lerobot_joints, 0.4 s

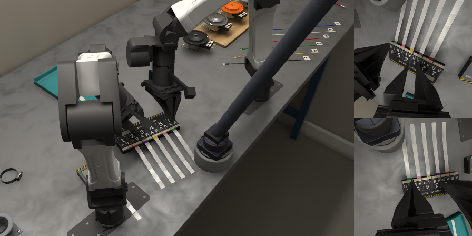R joints 60 10 112 53 74 70, 138 15 59, -20 22 -95, 17 97 18, 0. L joints 38 -14 135 45 66 31, 171 97 62, -8 -46 -89, 16 87 -46, 20. Camera -344 552 795, 46 -53 -71, -73 -68 4
{"right_j1.pos": 60.4, "right_j2.pos": 10.2, "right_j3.pos": 112.0, "right_j4.pos": 52.5, "right_j5.pos": 73.6, "right_j6.pos": 70.1, "right_grip.pos": 0, "left_j1.pos": 38.4, "left_j2.pos": -13.8, "left_j3.pos": 135.2, "left_j4.pos": 44.7, "left_j5.pos": 65.9, "left_j6.pos": 30.9, "left_grip.pos": 27}

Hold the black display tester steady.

{"right_j1.pos": 52.9, "right_j2.pos": 9.9, "right_j3.pos": 112.1, "right_j4.pos": 47.4, "right_j5.pos": 63.6, "right_j6.pos": 54.7, "right_grip.pos": 0, "left_j1.pos": 47.8, "left_j2.pos": -21.5, "left_j3.pos": 136.4, "left_j4.pos": 48.3, "left_j5.pos": 81.3, "left_j6.pos": 40.6, "left_grip.pos": 27}
